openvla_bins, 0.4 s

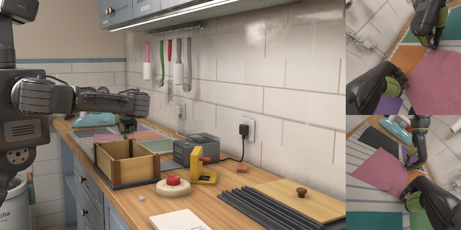R -219 115 1572, 1 98 21, -3 -21 98, 0, tips 14 44 122, 17 52 124, 7 45 63, -10 43 56, -22 42 51. L -248 86 1721, 4 98 17, -99 2 16, 5, tips 16 -37 124, 21 -58 126, 4 -57 125, -13 -57 122, -27 -59 109. Base. Camera 406, -1 -99 -17

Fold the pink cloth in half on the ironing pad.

128 128 128 128 128 128 0 128 128 128 128 128 128 128 128 128 128 128 128 128 128 128 133 117 140 128 128 128 14 128 128 128 129 129 127 128 128 128 128 128 128 128 128 128 128 128 128
